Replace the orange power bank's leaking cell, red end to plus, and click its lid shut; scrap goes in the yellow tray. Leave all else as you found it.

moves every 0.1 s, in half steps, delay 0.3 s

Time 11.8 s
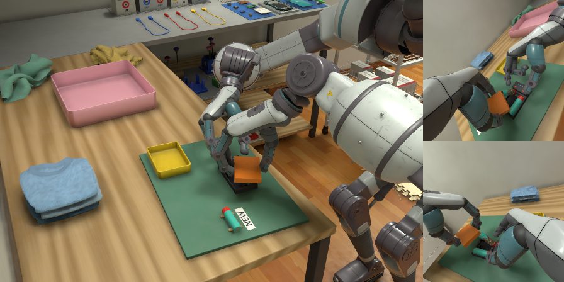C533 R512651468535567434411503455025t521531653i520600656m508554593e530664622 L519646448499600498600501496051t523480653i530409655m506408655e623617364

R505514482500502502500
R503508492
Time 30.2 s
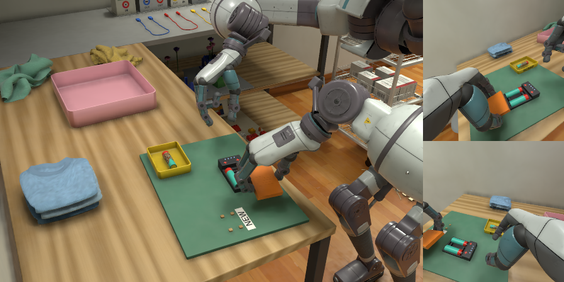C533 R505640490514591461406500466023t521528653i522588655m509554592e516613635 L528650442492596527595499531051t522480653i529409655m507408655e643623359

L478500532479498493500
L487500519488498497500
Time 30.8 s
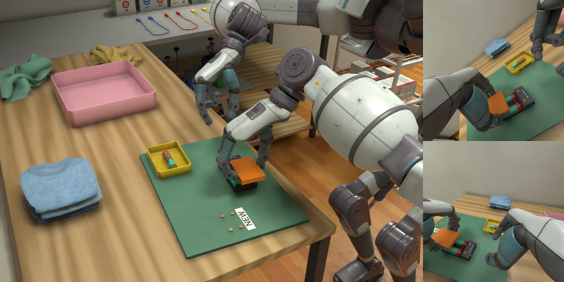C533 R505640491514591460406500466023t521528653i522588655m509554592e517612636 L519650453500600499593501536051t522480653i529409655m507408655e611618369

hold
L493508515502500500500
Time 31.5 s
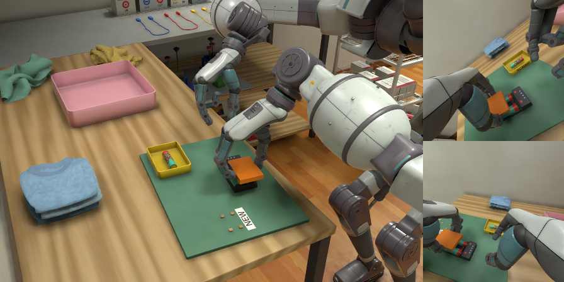C533 R505640491514591460406500466023t521528653i522588655m509554592e517612636 L518651454500600499593500536051t522480653i529409655m507408655e607619372

L498526502e502506500
L500526500
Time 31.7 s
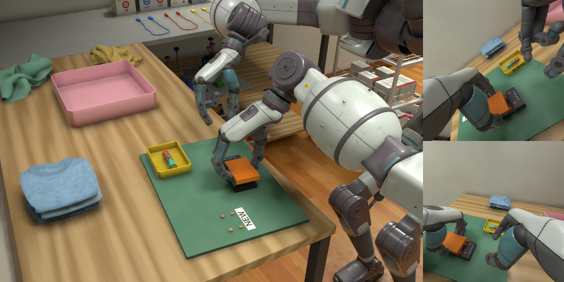C533 R505640491515591460406500466023t521528653i522588655m509554592e517612636 L517654458501600499594500535051t522480653i529409655m507408655e605622374

L500530500
L500536500
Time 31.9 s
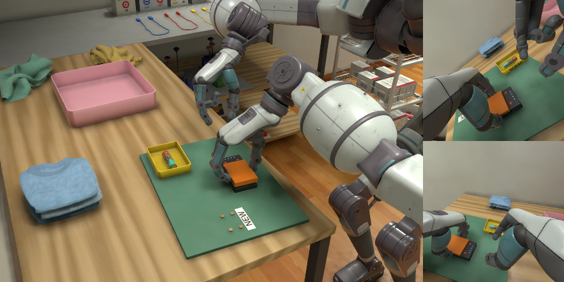C533 R505640491515591460406500466023t521528653i522588655m509554592e517612636 L516658460500600499594500535051t522480653i529409655m507408655e604623374

L500538500
hold
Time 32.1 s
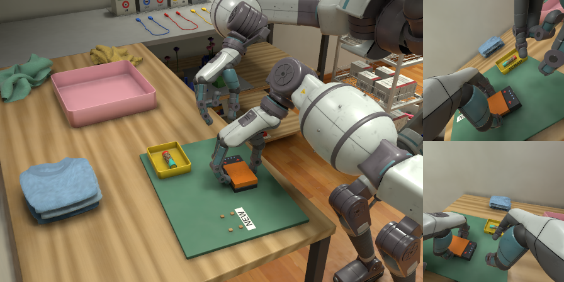C533 R505639491514591460406500466023t521528653i522588655m509554592e517612636 L516659460500600499594501535051t522480653i529409655m507408654e604623374

hold
L500530500t502472495i500517497m500509498
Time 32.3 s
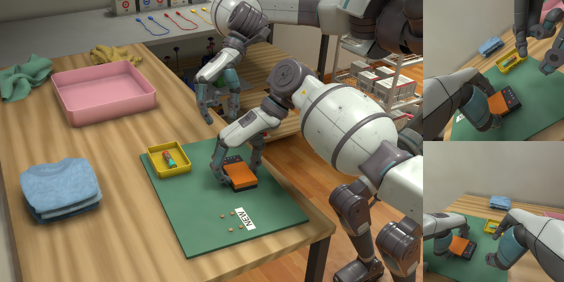C533 R505639491514591460406500466023t521528653i522588655m509554592e517612636 L516659460500600499594501535051t521479653i529409655m506408654e604623374

L500524500t500499500i500500501m500501500
L500518500t500501500i500499500m500499500
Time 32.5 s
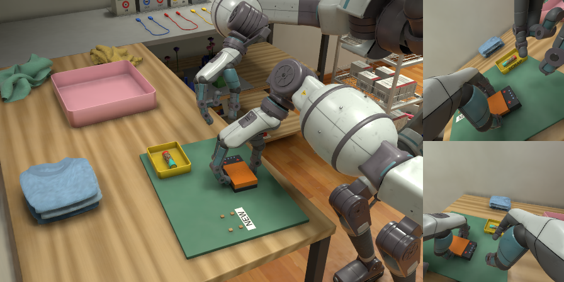C533 R505639491514591460406500466023t521528653i522588655m509554592e517613636 L516659460499600499594501535051t521480653i529409654m506408654e604624374

L502512500
L502498500t501500500i500500499m500499500
L502488500i500499500
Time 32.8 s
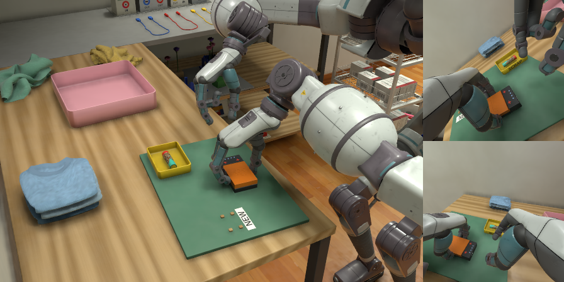C533 R505639491514591460406500466023t521528653i522588655m509554592e517613636 L516659460499600499594501535052t521480653i529409654m506408654e604624374

L500476500t500503499i500496500m500495500
L500464500t500506499i500491500m500491500
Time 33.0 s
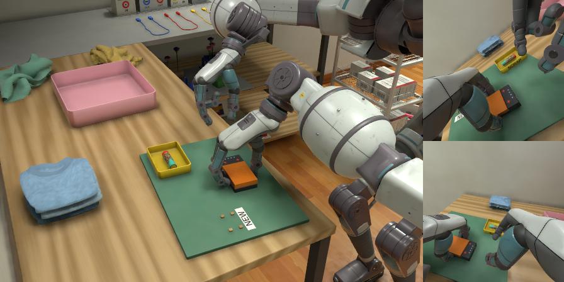C533 R505640491515591460406500466023t521528653i522588655m509554592e517613636 L516661460500600499594500535056t521483653i529407655m506407654e604624374

L504446494t500508500i500488500m500489500e498466494
L511430483502500500500t500507500i500489500m500489500e509458485
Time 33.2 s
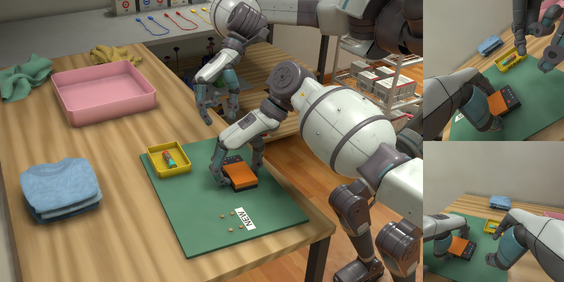C533 R505640491515591460406500466023t521528653i522588655m509554592e517613636 L516660460500600499594500535056t522483653i529406654m506406654e604624374

L521426462t500507500i500490500m500489500e532458474
L534436441t500508500i500490500m500489500e556464464
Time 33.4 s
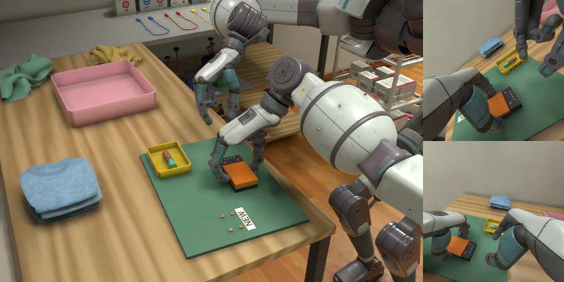C533 R505640491514591460406500466023t521528653i522588655m509554592e517613636 L516656460500600499594500535063t522485653i529403655m506402654e604622374

L538444435t500508500i500491500m500491500
L536454439i500496500m500495500
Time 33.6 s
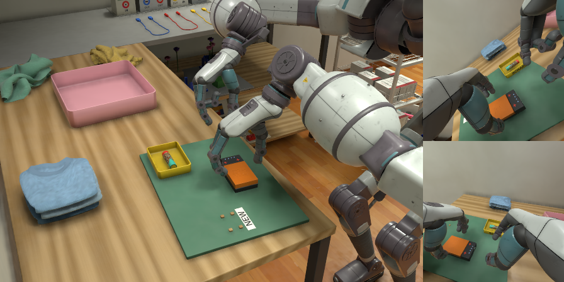C533 R505640491515591460406500466023t521528653i522588655m509554592e517613636 L516652459500600499594500535073t522489653i529396655m506396654e604618373

L525464456m500499500
L516478471
